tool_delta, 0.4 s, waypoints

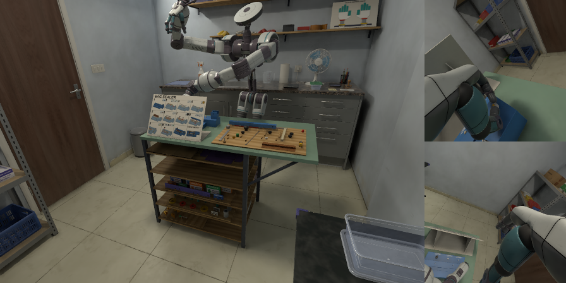R -244 -100 1715, 0 100 0, -63 0 -78, 119, tips 21 -14 152, 30 130 154, 6 130 155. L -289 505 1685, -10 98 -18, 78 19 60, 2, tips 24 -40 134, 27 -70 136, 9 -55 84. Base. Camera 1395, -2 41 91, 100 4 0

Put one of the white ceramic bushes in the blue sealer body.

R500500500 L500501507500500500498t500497499i501504498m500500500 B500500500
